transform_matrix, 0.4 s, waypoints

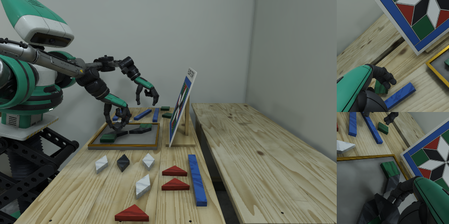R 441 -111 874, -1 -2 -100, 82 58 -2, 33, tips 15 23 124, 23 71 126, 6 71 125, -10 43 56, -22 42 51. L 532 157 898, -2 -1 -100, -100 5 2, 64, tips 15 -7 125, 24 -86 125, 6 -86 125, -10 -40 65, -22 -39 60. Base. Camera 653 -926 1155, -1 96 -27, 100 1 0
right matrix: -0.579 0.815 -0.012 0.441 0.815 0.579 -0.016 -0.111 -0.006 -0.019 -1.000 0.874; gripper: 0.033; thumb: 0.015 0.023 0.124; index: 0.023 0.071 0.126; middle: 0.006 0.071 0.125; ring: -0.010 0.043 0.056; little: -0.022 0.042 0.051
left matrix: -0.047 -0.999 -0.016 0.532 -0.999 0.047 -0.008 0.157 0.009 0.016 -1.000 0.898; gripper: 0.064; thumb: 0.015 -0.007 0.125; index: 0.024 -0.086 0.125; middle: 0.006 -0.086 0.125; ring: -0.010 -0.040 0.065; little: -0.022 -0.039 0.060
base: 0.000 0.000 0.000

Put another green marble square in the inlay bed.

right matrix: -0.682 0.731 -0.008 0.452 0.731 0.682 -0.002 -0.033 0.004 -0.007 -1.000 0.865; gripper: 0.019; thumb: 0.016 0.036 0.121; index: 0.023 0.064 0.124; middle: 0.006 0.065 0.123; ring: -0.011 0.044 0.055; little: -0.021 0.041 0.051
left matrix: -0.064 -0.998 -0.008 0.575 -0.998 0.064 -0.005 0.262 0.006 0.008 -1.000 0.885; index: 0.024 -0.087 0.125; middle: 0.006 -0.087 0.125; ring: -0.010 -0.040 0.066; little: -0.021 -0.039 0.060
